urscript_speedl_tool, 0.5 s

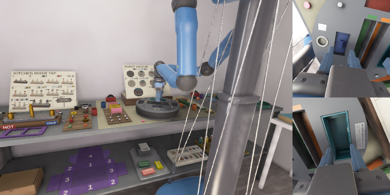R 128 320 1183, -1 100 0, 10 0 99, 43. L 94 298 1015, 0 100 0, 10 0 99, 36. Base. Camera 422, 1 28 96, 100 -4 0

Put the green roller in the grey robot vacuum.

speedl(in_tool([-0.197, 0.055, -0.042, 0.00, 0.00, 0.00]), a=5) # right
rq_move(165) # right
speedl(in_tool([0.000, 0.000, 0.000, 0.00, 0.00, 0.00]), a=5) # left
rq_move(157) # left
set_base([0.000, 0.000, 0.000])
